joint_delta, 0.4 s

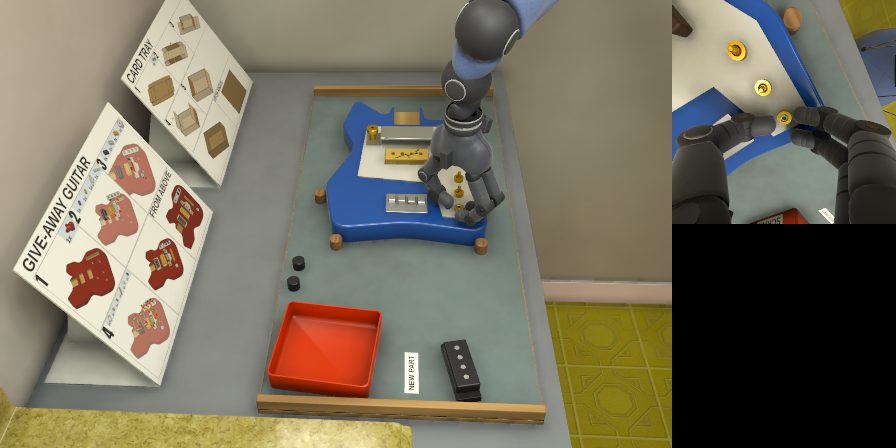R joints 120 40 -120 119 -71 16 8, 668 -209 60, -1 0 -100, -92 38 1, 17, tips 0 -21 159, 15 19 160, -15 18 160. Torso joints 545. Base. Camera 490 762 911, 29 -68 -67, -93 -35 -5

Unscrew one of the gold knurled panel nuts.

R489504516496486493807489t500506500i500495500m500495500 B500500500
